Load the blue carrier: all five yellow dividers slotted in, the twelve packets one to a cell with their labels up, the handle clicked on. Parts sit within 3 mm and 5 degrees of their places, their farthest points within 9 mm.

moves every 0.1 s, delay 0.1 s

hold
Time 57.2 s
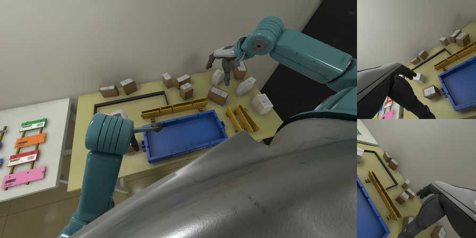C558 R544602363500600500450500587096t515488623i521606624m504606625e614562299 L462610302500600500550500413096t515512623i521394624m504394625e447607231 E469558

Le494499502
Le485497505
Le481496507
hold
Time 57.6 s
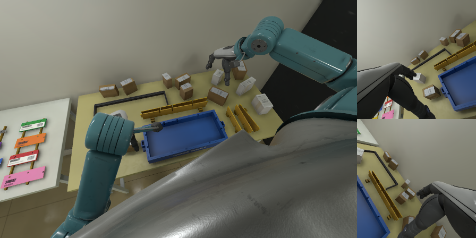C558 R544602363500600500450500587096t515488623i521606624m504606625e614562299 L462610302500600500550500413096t515512623i521394624m504394625e442606233 E469558

hold
hold
B500499498
B497493487
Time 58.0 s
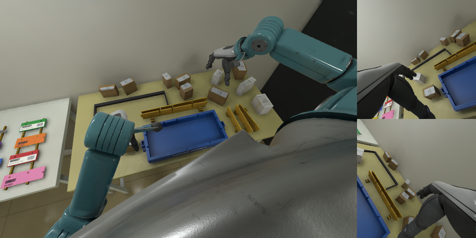C558 R544602363500600500450500587096t515488623i521606624m504606625e614562299 L462610302500600500550500413096t515512623i521394624m504394625e441606233 E469558

B494485470
B490477453
B488472443
B487470440
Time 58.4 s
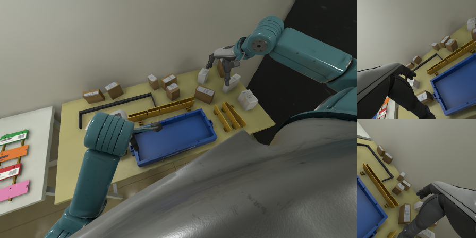C558 R544602363500600500450500587096t515488623i521606624m504606625e614562298 L462610302500600500550500413096t515512623i521394624m504394625e441606233 E469558

B488472444
B490477454
B494485469
B497494487
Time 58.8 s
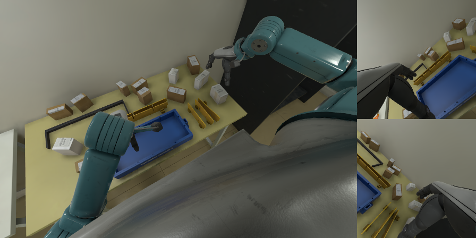C558 R543602363500600500450500587096t515488623i521606624m504606625e613562298 L462610302500600500550500413096t515512623i521394624m504394625e440606233 E469558

hold
hold
hold
hold
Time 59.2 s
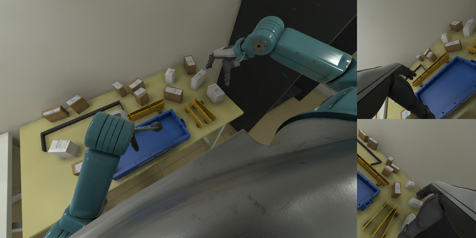C558 R544602363500600500450500587096t515488623i521606624m504606625e614562299 L462610302500600500550500413096t515512623i521394624m504394625e442606233 E469558

hold
hold
hold
R484503500 L485502500500504500500
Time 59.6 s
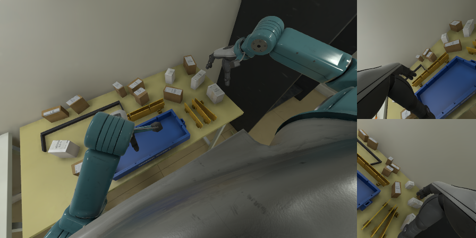C558 R544602363500600500450500587096t515488623i521606624m504606625e614562299 L462610302500600500550500413096t515512623i521394624m504394625e442606233 E469558

R469507501e483506521 L470504501500508500500
R457508502500501500500e469527523 L458505501500511500500
R450509501 L452506501500512500500e451494482
R447509501 L450505500500513500500e448490480
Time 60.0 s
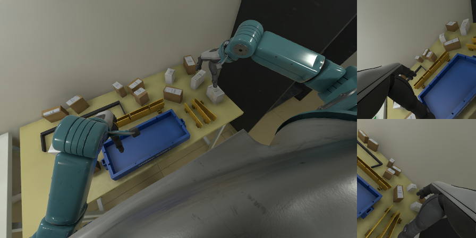C558 R527606364500600499451500587096t515488623i521606624m504606625e602571308 L446612302500600500537500407096t515512623i521394624m504394625e427605227 E469558

R447509501 L450505500500513500500e457490478
R447509501 L451506500500513500500e465489477
R448509501 L450506501500513500500
R448509501 L450506501500513499500
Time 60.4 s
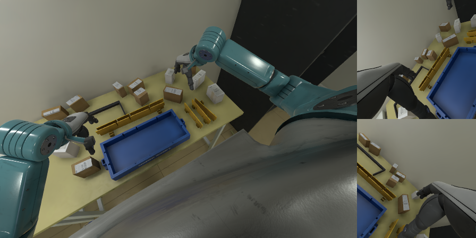C558 R504610365500600499451501587096t515488623i521606624m504606625e580583316 L424614303500600499517500402096t515512623i521394624m504394625e410600218 E469558

R449510501 L451506501501513499500
R449510501501501500500 L451506500501512500500
R449510501 L454505500500512500500
R449510501 L461504500500510500500
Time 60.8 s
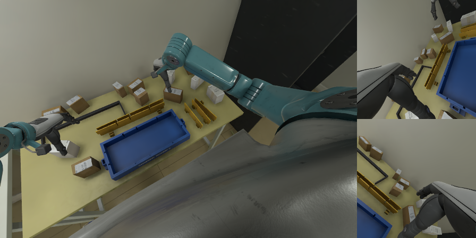C558 R482614366501600500451500587096t515488623i521606624m504606625e559587319 L403617303500600500499500400096t515512623i521394624m504394625e399594212 E469558

R451509501 L471503501500508500500
R459508501 L485502500
R470506500
R484503500 L500500500
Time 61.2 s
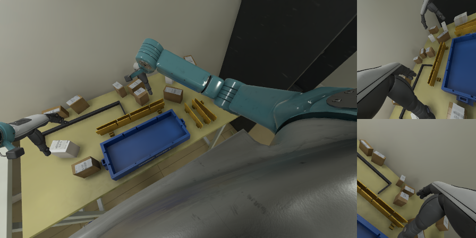C558 R464618366501600500451500587096t515488623i521606624m504606625e542586319 L395618304500600500491500400096t515512623i521394624m504394625e396591212 E469558

hold
hold
hold
R501502500 L501502500
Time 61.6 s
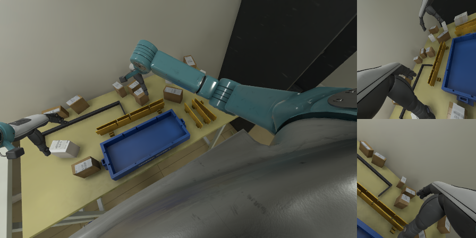C558 R462618366500600500451500587096t515488623i521606624m504606625e541586319 L395618304500600500492500400096t515512623i521394624m504394625e396591212 E469558

R500507500e499510498 L501507500e498506499
R500514500e496520496 L500514500e496513499
R500521500e496527495 L500520500e496518499
R500525501e496529494 L500525500e497520498
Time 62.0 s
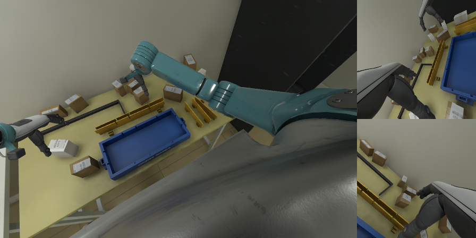C558 R463618366500600500451500587096t515488623i521606624m504606625e540588316 L396618303500600500492500400096t515512623i521394624m504394625e395590211 E469558

R500526500e496529494 L500527500e497521498
R500525499e497527496 L500525500e497521499
R500522500e497525498 L500522500e497520499
R500521500e497524498 L500520500e497519500
